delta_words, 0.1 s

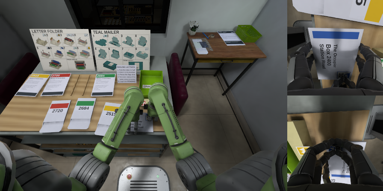R 48 664 318, -5 100 7, -2 7 -100, 0, tips 19 -7 146, 18 6 146, -18 7 146, -18 -6 147. L -63 678 289, -8 100 -1, 1 1 100, 115, tips 18 66 148, 18 -65 148, -18 -65 148, -18 66 148. Base. Head 0 55. Camera 714, 0 82 57, 100 0 0

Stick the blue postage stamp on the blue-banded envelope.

R down 4 near 2 tipnear 10 tipright 1 open 1t500502499i500497498m500496499r500506498 L right 0 close 15t500489502i500520503m500520503r500479503 B500500500
